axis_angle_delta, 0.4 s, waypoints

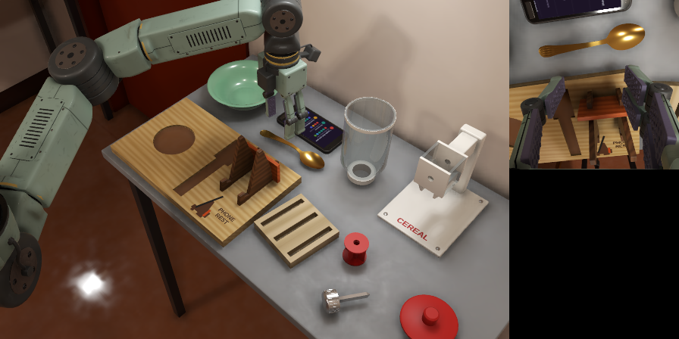R 788 -141 116, -1 0 -100, -31 -95 0, 65. Base. Camera 132 -588 853, 52 42 -74, 58 -81 -5

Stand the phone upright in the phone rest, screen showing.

position: 5.2 -0.3 -2.2; rotation: 0.00 -0.01 -1.00 40.4; gripper: 9.4
